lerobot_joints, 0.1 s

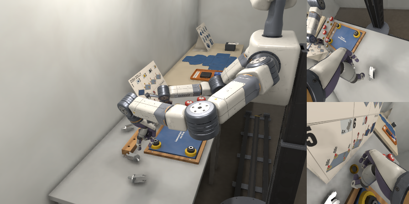R joints 37 3 -34 58 -14 -97 101, 618 -193 22, 0 1 -100, 24 -97 -1, 27, tips 16 18 107, 16 76 108, 6 44 75, -10 40 66, -22 39 60. L joints 66 64 -74 87 103 -85 -96, 492 379 184, 11 22 -97, 41 88 25, 28, tips 15 -17 124, 15 -76 125, 6 -44 74, -10 -40 66, -21 -39 59. Torso joints 800. Base. Camera 88 1218 847, 35 -83 -44, -93 -37 -4
{"right_j1.pos": 37.3, "right_j2.pos": 3.2, "right_j3.pos": -34.2, "right_j4.pos": 58.4, "right_j5.pos": -13.7, "right_j6.pos": -97.1, "right_j7.pos": 100.6, "right_grip.pos": 28, "right_thumb_x.pos": 16.0, "right_thumb_y.pos": 17.5, "right_thumb_z.pos": 106.8, "right_index_x.pos": 16.3, "right_index_y.pos": 75.8, "right_index_z.pos": 107.9, "right_middle_x.pos": 6.0, "right_middle_y.pos": 43.6, "right_middle_z.pos": 74.7, "right_ring_x.pos": -10.1, "right_ring_y.pos": 40.2, "right_ring_z.pos": 66.2, "right_little_x.pos": -21.7, "right_little_y.pos": 39.0, "right_little_z.pos": 60.0, "left_j1.pos": 65.9, "left_j2.pos": 63.9, "left_j3.pos": -74.0, "left_j4.pos": 86.8, "left_j5.pos": 102.7, "left_j6.pos": -85.1, "left_j7.pos": -95.5, "left_grip.pos": 29, "left_thumb_x.pos": 15.0, "left_thumb_y.pos": -17.1, "left_thumb_z.pos": 124.3, "left_index_x.pos": 15.0, "left_index_y.pos": -76.3, "left_index_z.pos": 125.2, "left_middle_x.pos": 6.0, "left_middle_y.pos": -43.6, "left_middle_z.pos": 74.0, "left_ring_x.pos": -9.8, "left_ring_y.pos": -40.2, "left_ring_z.pos": 66.1, "left_little_x.pos": -21.0, "left_little_y.pos": -38.9, "left_little_z.pos": 59.3, "t1.pos": 799.8, "forward.pos": 0.0, "left.pos": 0.0, "turn_left.pos": 0.0}

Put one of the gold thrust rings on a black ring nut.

{"right_j1.pos": 37.6, "right_j2.pos": 2.7, "right_j3.pos": -34.2, "right_j4.pos": 56.6, "right_j5.pos": -13.9, "right_j6.pos": -95.8, "right_j7.pos": 101.0, "right_grip.pos": 28, "right_thumb_x.pos": 16.0, "right_thumb_y.pos": 17.3, "right_thumb_z.pos": 106.8, "right_index_x.pos": 16.3, "right_index_y.pos": 76.0, "right_index_z.pos": 108.0, "right_middle_x.pos": 6.0, "right_middle_y.pos": 43.6, "right_middle_z.pos": 74.8, "right_ring_x.pos": -10.1, "right_ring_y.pos": 40.2, "right_ring_z.pos": 66.3, "right_little_x.pos": -21.4, "right_little_y.pos": 39.0, "right_little_z.pos": 60.1, "left_j1.pos": 65.9, "left_j2.pos": 63.9, "left_j3.pos": -74.0, "left_j4.pos": 86.8, "left_j5.pos": 102.7, "left_j6.pos": -85.1, "left_j7.pos": -95.5, "left_grip.pos": 29, "left_thumb_x.pos": 15.3, "left_thumb_y.pos": -16.9, "left_thumb_z.pos": 124.3, "left_index_x.pos": 15.2, "left_index_y.pos": -75.7, "left_index_z.pos": 125.1, "left_middle_x.pos": 5.7, "left_middle_y.pos": -43.8, "left_middle_z.pos": 74.0, "left_ring_x.pos": -9.8, "left_ring_y.pos": -40.4, "left_ring_z.pos": 65.7, "left_little_x.pos": -20.6, "left_little_y.pos": -38.9, "left_little_z.pos": 59.4, "t1.pos": 799.7, "forward.pos": 0.0, "left.pos": 0.0, "turn_left.pos": 0.0}
